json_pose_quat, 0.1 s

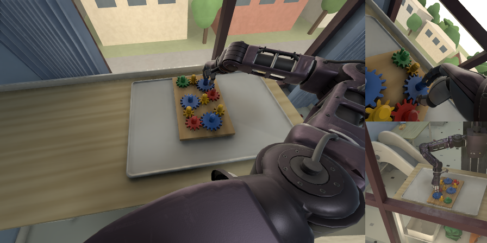R 483 -318 84, 4 0 -100, 99 -12 4, 28, tips 13 19 105, 20 60 105, 5 60 104, -8 33 55, -18 32 50. Base. Camera 108 -28 496, 47 -21 -85, -41 -91 0
{"arm": {"position": [0.483, -0.318, 0.084], "rotation": [0.015, 0.749, 0.662, 0.015], "gripper": 0.028, "thumb": [0.013, 0.019, 0.105], "index": [0.020, 0.060, 0.105], "middle": [0.005, 0.060, 0.104], "ring": [-0.008, 0.033, 0.055], "little": [-0.018, 0.032, 0.050]}, "base": [0.000, 0.000, 0.000]}

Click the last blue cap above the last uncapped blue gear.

{"arm": {"position": [0.495, -0.321, 0.087], "rotation": [0.001, 0.749, 0.662, 0.000], "gripper": 0.029, "index": [0.020, 0.060, 0.106], "middle": [0.006, 0.060, 0.107]}}
